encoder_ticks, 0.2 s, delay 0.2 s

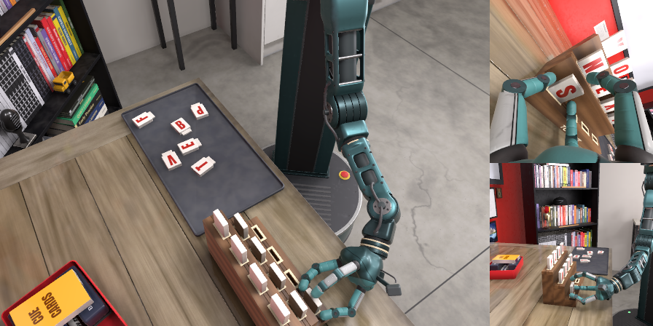R joints -21 20 62 -64 -36 141, 654 7 808, 63 -77 -6, -65 -57 49, 59, tips 0 -37 153, 31 18 153, -35 20 153. Torso joints 598. Base. Camera 920 -97 1587, -60 -9 -79, -13 99 -1
1812,2281,2756,1325,1637,3652,59,0,-37,153,31,18,153,-35,20,153,598,0,0,2048

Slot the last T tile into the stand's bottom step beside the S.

1754,2229,2875,1385,1523,3527,58,0,-37,153,32,18,153,-33,19,153,598,0,0,2048
